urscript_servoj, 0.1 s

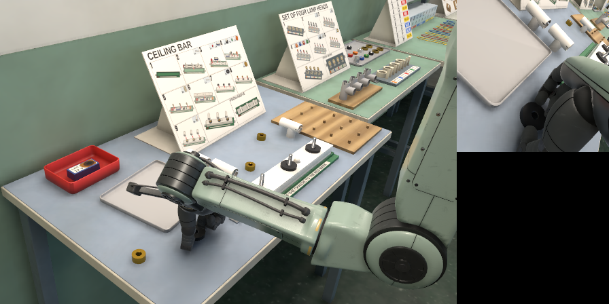R joints -12 -3 98 -37 -91 83, 484 -42 -2, 0 -1 -100, 28 -96 1, 21, tips 22 29 129, 22 86 130, 8 53 89, -13 49 80. Torso joints 729. Base. Camera 57 527 624, 47 -73 -50, -82 -57 7
servoj([-0.2033, -0.0553, 1.7117, -0.6496, -1.5888, 1.4523])
rq_move(208)
set_thumb([0.022, 0.029, 0.129])
set_index([0.022, 0.086, 0.130])
set_middle([0.008, 0.053, 0.089])
set_ring([-0.013, 0.049, 0.080])
set_torso([0.729])
set_base([0.000, 0.000, 0.0000])

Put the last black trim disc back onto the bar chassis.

servoj([-0.2035, -0.0542, 1.7066, -0.6439, -1.5883, 1.4502])
rq_move(209)
set_thumb([0.023, 0.030, 0.128])
set_index([0.023, 0.082, 0.129])
set_middle([0.008, 0.053, 0.087])
set_ring([-0.013, 0.049, 0.078])
set_base([0.000, 0.000, 0.0005])
